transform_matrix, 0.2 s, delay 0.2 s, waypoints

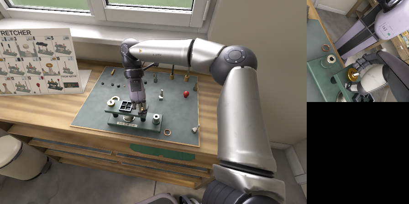R 436 -95 923, 0 0 -100, -98 20 0, 33, tips 13 16 104, 20 62 105, 5 62 105, -8 34 55. Base. Head -20 51. Camera 123 -27 1350, 59 -21 -78, -34 -94 0
matrix: -0.202 -0.979 0.002 0.436 -0.979 0.202 0.001 -0.095 -0.001 -0.002 -1.000 0.923; gripper: 0.033; thumb: 0.013 0.016 0.104; index: 0.020 0.062 0.105; middle: 0.005 0.062 0.105; ring: -0.008 0.034 0.055
base: 0.000 0.000 0.000
head: -0.351 0.895

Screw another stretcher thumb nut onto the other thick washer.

matrix: 0.553 -0.833 -0.001 0.435 -0.833 -0.553 -0.001 -0.095 0.000 0.001 -1.000 0.923; gripper: 0.034
head: -0.336 0.894
